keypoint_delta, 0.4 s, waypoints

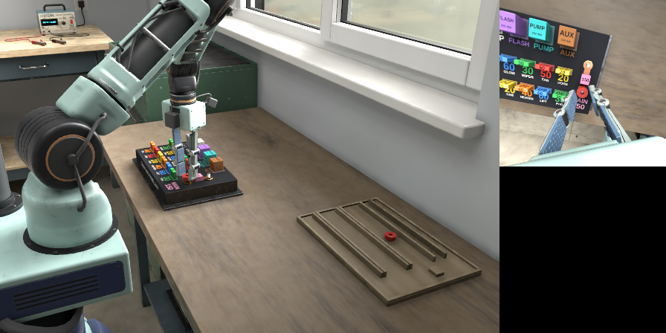R -162 559 1213, 0 100 0, 79 0 -61, 31. Base. Camera 645, 0 41 91, 100 0 0

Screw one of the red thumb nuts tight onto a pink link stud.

R500500500503500487499500514 B500500500
